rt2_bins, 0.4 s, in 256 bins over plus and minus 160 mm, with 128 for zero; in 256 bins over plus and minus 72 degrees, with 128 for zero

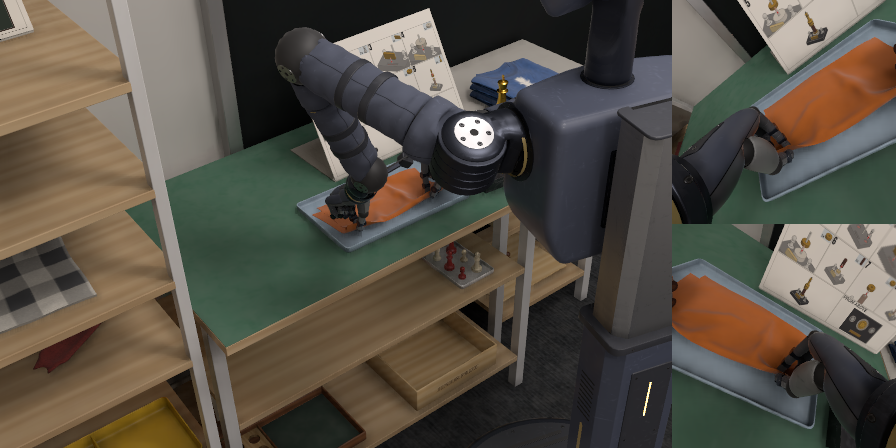R 522 84 800, -6 17 -98, 97 24 -2, 0, tips 15 39 124, 17 54 125, 7 44 67, -10 41 60, -21 40 54. L 472 280 800, 1 -9 -100, -97 -25 1, 0, tips 15 -38 123, 16 -54 125, 7 -43 68, -10 -42 59, -22 -40 53. Base. Camera -979 761 1918, 77 -23 -59, -33 -94 -6

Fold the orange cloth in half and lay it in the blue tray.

0 128 128 128 128 128 128 192 128 123 129 127 135 127 128 126 131 128 127 129 128 127 130 128 128 128 128 128 128 188 128 134 129 128 119 127 128 127 130 128 128 128 128 128 131 128 128 128
